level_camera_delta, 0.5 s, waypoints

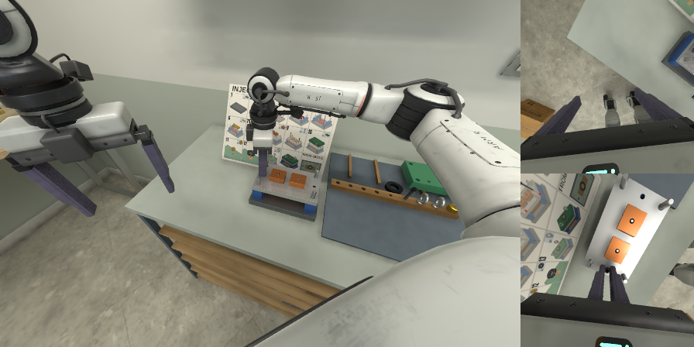R 8 389 408, 0 100 1, -4 1 -100, 12. L -250 267 209, 0 100 0, 92 0 40, 128. Base. Camera 491, 0 70 71, 100 0 0

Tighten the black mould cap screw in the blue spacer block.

R500500500500503500511 L500500500 B500500500
